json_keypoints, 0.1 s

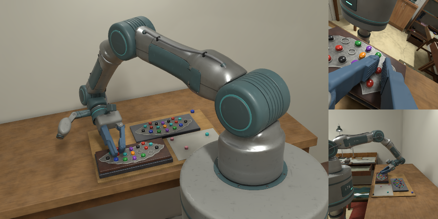R 320 376 55, -78 -38 -49, -49 86 11, 11. Base. Camera -724 154 755, 88 5 -47, 1 -100 -8
{"arm": {"points": [413.8, 422.4, 114.4, 327.7, 363.2, 53.5, 312.6, 389.5, 57.0]}, "base": [0.0, 0.0, 0.000]}

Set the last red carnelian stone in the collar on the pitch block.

{"arm": {"points": [413.7, 422.3, 113.8, 331.3, 356.5, 52.0, 308.7, 395.8, 57.1]}}
